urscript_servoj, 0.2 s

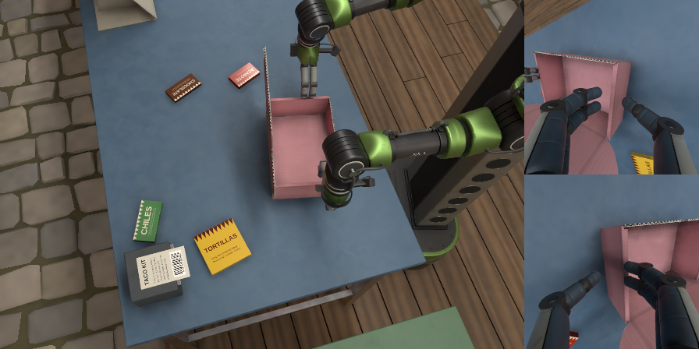R joints -20 -3 91 -14 -91 -74, 412 -65 88, -3 44 -90, -6 90 44, 31, tips 0 -24 145, 12 25 146, -12 24 146. L joints 12 -12 105 -12 -91 -99, 377 240 126, 3 -47 -88, -5 88 -47, 28, tips 0 23 145, 12 -22 146, -12 -22 147. Torso joints 807. Base. Camera 531 678 1105, 0 -43 -90, -100 -1 0
servoj([-0.3486, -0.0581, 1.5822, -0.2370, -1.5889, -1.2873]) # right
rq_move(192) # right
set_thumb([0.000, -0.024, 0.145]) # right
set_index([0.012, 0.025, 0.146]) # right
set_middle([-0.012, 0.024, 0.146]) # right
servoj([0.2057, -0.2098, 1.8351, -0.2048, -1.5954, -1.7280]) # left
rq_move(198) # left
set_thumb([0.000, 0.023, 0.145]) # left
set_index([0.012, -0.022, 0.146]) # left
set_middle([-0.012, -0.022, 0.147]) # left
set_torso([0.807])
set_base([0.000, 0.000, 0.0000])

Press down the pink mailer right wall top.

servoj([-0.3583, -0.0505, 1.5395, -0.2499, -1.5658, -1.2681]) # right
rq_move(220) # right
set_thumb([0.000, -0.024, 0.146]) # right
set_index([0.012, 0.021, 0.146]) # right
set_middle([-0.012, 0.022, 0.146]) # right
servoj([0.2054, -0.2060, 1.8344, -0.2050, -1.5996, -1.7285]) # left
rq_move(199) # left
set_thumb([0.000, 0.023, 0.146]) # left
set_index([0.012, -0.021, 0.146]) # left
set_middle([-0.012, -0.021, 0.147]) # left
set_torso([0.806])
set_base([0.000, 0.000, 0.0003])
